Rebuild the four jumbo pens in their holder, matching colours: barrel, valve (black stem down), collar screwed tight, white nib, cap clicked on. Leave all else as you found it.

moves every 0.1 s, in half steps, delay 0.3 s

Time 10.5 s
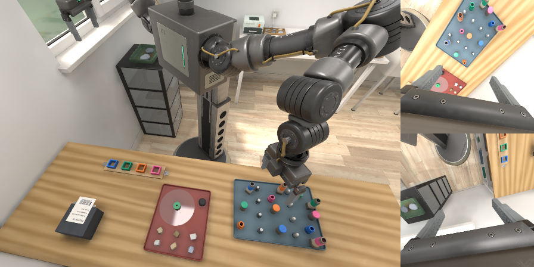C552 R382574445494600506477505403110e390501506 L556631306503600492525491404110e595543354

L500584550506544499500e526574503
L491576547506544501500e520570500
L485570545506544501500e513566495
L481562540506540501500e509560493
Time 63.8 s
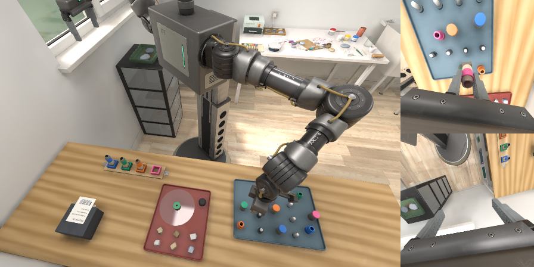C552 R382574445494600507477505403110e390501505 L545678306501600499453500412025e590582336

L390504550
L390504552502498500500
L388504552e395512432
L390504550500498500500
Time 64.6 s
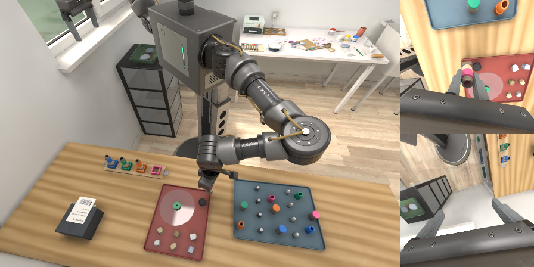C552 R382574445494600507477505403110e390501505 L501680327501600500454500411025e554587312

L390504550500498502500e351492483
L390502550e352490495
L390502552e356496506
L392502550e363496517
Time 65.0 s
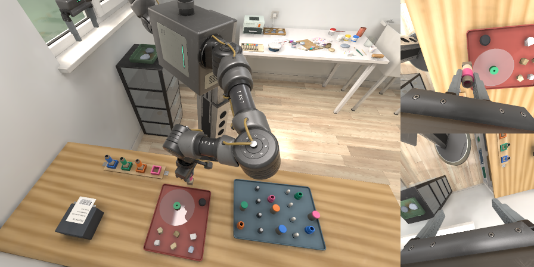C552 R382574445494600507477505403110e390501505 L479681338500600500455500411025e524588306

L390504550e366498527
L390504550500498500500
L402508545
L419514537
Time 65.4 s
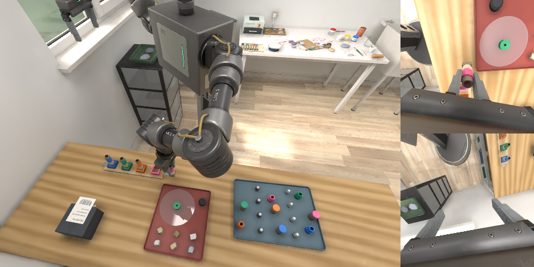C552 R382574445494600507477505403110e390501505 L457681348500600500455500411025e496587310

L447520524
L472524513
L492520503
L498512500
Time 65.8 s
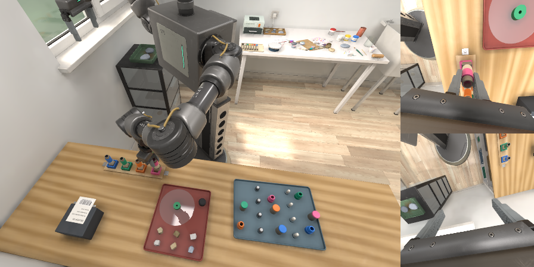C552 R382574445494600506477505403110e390501505 L440684356501600500456500410025e478590317

L500504500
hold
hold
L500512500
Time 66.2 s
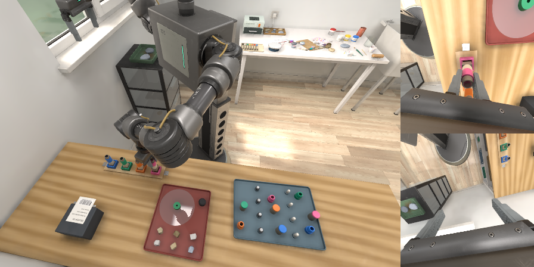C552 R382574445494600507477505403110e390501505 L439687357500600500456500410025e477592318

L500526500
L500534500
L498530500
L500524500
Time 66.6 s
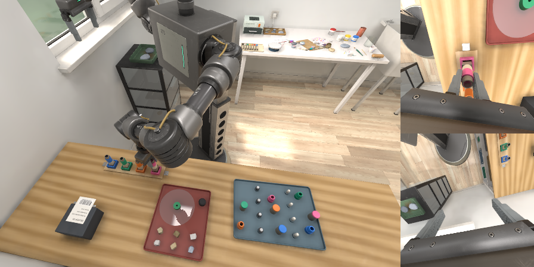C552 R382574445494600506477505403110e390501506 L439689357500600500456500410025e477594318

L502514500
hold
hold
L500502500
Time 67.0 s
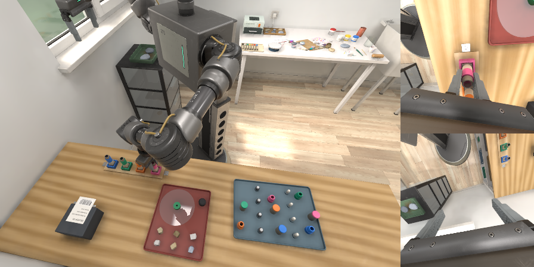C552 R382574445494600507477505403110e390501506 L439694357500600500456500410025e477598319

hold
hold
L500502500500500500518
hold
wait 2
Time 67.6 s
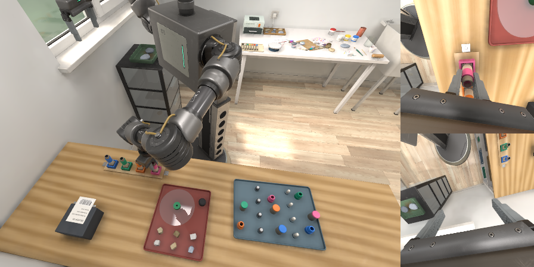C552 R382574445494600506477505403110e390501505 L439694357500600500456500410025e477598319

hold
hold
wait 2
L500480498
L500458498e501464494
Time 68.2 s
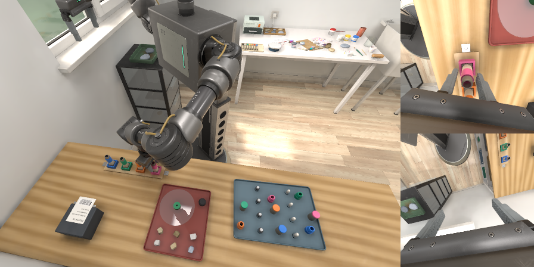C552 R382574445494600507477505403110e390501505 L439695357500600500456500410043e477598319

L502434500e503446490
L508424501500502500485e505436491
L537440494e524446485
L568466487e553468474
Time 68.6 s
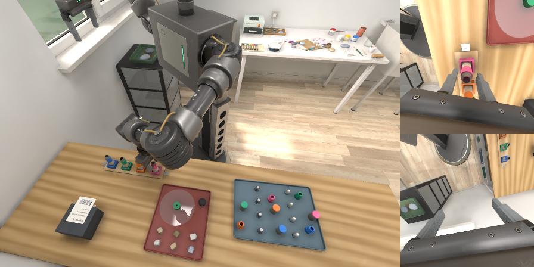C552 R382574445494600507477505403110e390501505 L439688356500600500456500410043e477592318

L597494481e580492465
L607504476
L610510466
L605508457
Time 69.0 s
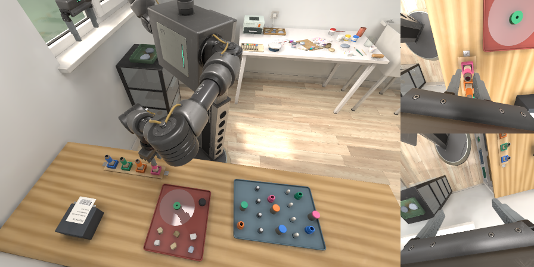C552 R382574446494600506477505403110e390501506 L450679354499600499455499411028e486585313

L597510444
L593510438
L594510436e639498497
L599510441e636494509
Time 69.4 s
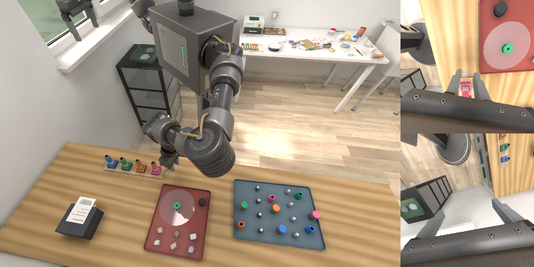C552 R382574445494600506477505403110e390501506 L472681346500600500455500411028e510586307

L605508447
L607508458
L608506466
L610508474
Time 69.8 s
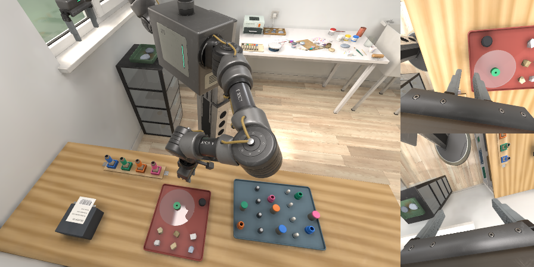C552 R382574445494600507477505403110e390501506 L491683333500600500455500411028e538586308

L613508482
L614508491
L615506499
L614508509
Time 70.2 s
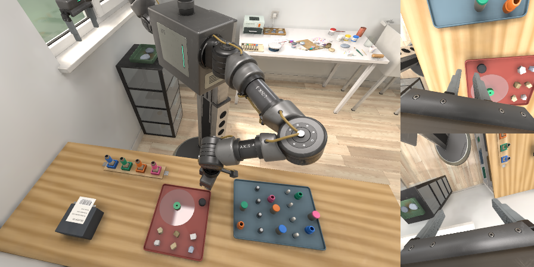C552 R382574445494600507477505403110e390501506 L513685327500600500455500411028e565586317

L613508519e604498594
L612508525
L612510525
L608510522
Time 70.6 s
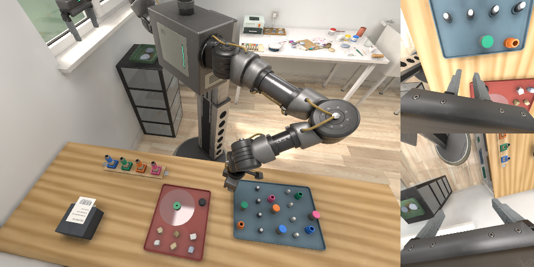C552 R382574445494600507477505403110e390501506 L536686328500600500455500411028e588585333

L595514517e557494587
L576518508
L548524503
L522524500
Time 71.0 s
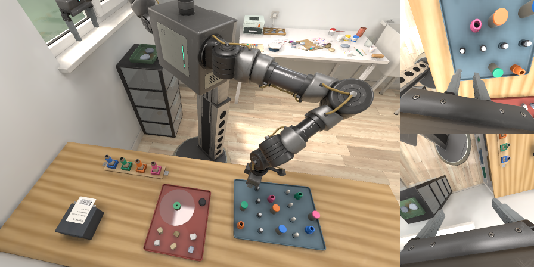C552 R382574445494600506477505403110e390501505 L557688332500600500455500411028e603583352

L506520501
L500512500
hold
hold
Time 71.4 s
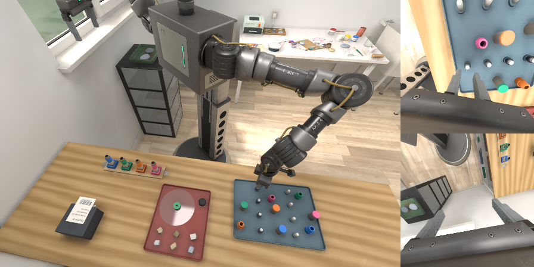C552 R382574445494600507477505403110e390501506 L564693332500600500455500411028e605584356

hold
L500500500
hold
L500510500
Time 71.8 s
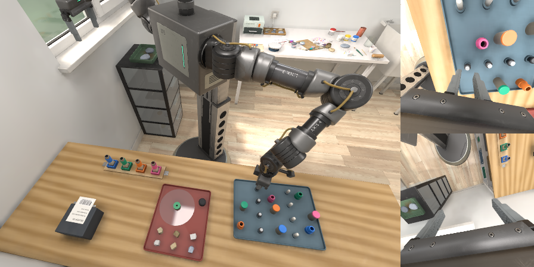C552 R382574445494600506477505403110e390501505 L564693333500600500455500411028e605585356

L502526500
L502538498
L500540498e488520483
L500532498e491516487
L500520500e495512493
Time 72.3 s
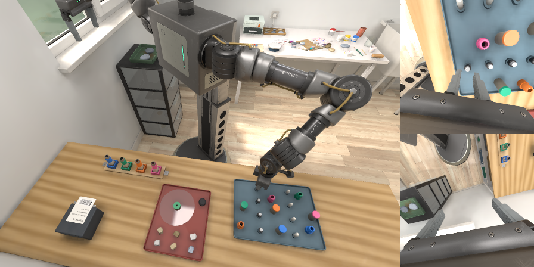C552 R382574445494600506477505403110e390501505 L564697333500600500455500411028e604586354

L500510502
hold
hold
hold
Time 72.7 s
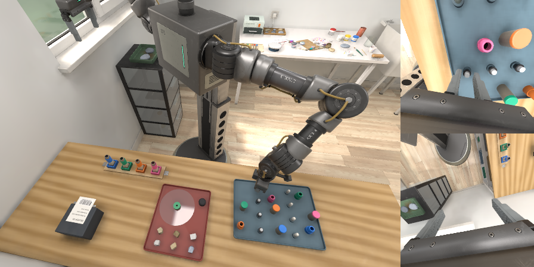C552 R382574445494600507477505403110e390501505 L564703332500600500455500411028e603589352

L500500498500500500480
hold
L500500500
hold
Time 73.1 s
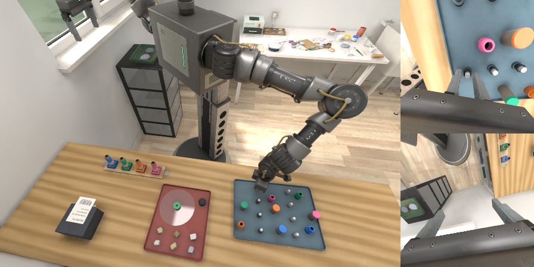C552 R382574445494600507477505403110e390501505 L564703332500600500455500411028e603589352

hold
hold
hold
hold
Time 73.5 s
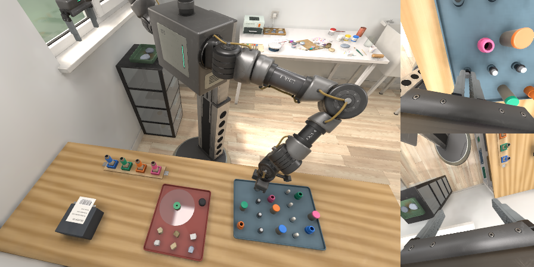C552 R382574445494600507477505403110e390501505 L564703332500600500455500411011e602589352

L500478500500500500492
L500454500
L500428502
L496414502e519468532
L474420501e505478511
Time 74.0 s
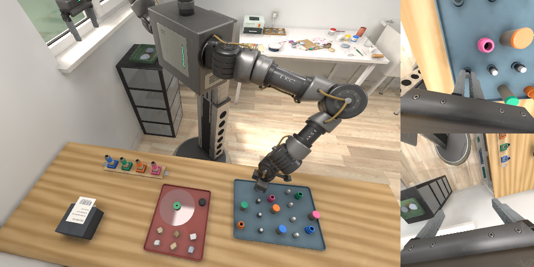C552 R382574445494600507477505403110e390501505 L564700332500600500455500411011e604587354

L444442498
L413470490
L394486480502500500500
L384494473
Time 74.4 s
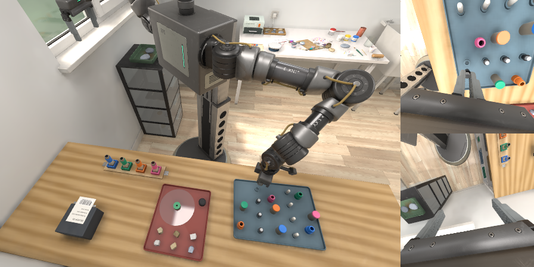C552 R382574446494600506477505403110e390501505 L561685333500600499455499411010e605582355

L386494473
L384492479
L383492487
L384494497
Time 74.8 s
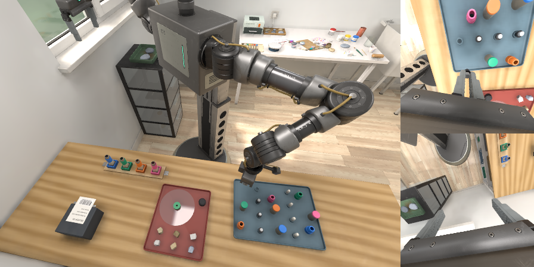C552 R382574445494600507477505403110e390501505 L540682329500600500455500411010e590584335

L383494505e378508422
L384494513e375502430
L385494519
L390494532
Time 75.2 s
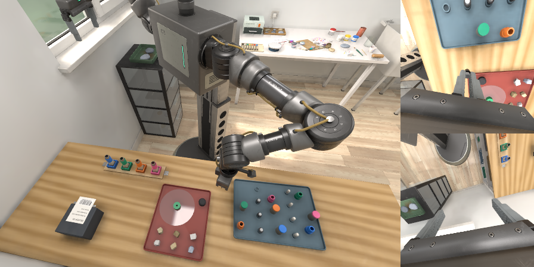C552 R382574445494600507477505403110e390501505 L517681327500600500455500411010e568586318

L389494540
L394494549
L397494555e349490483
L401494561e348482493
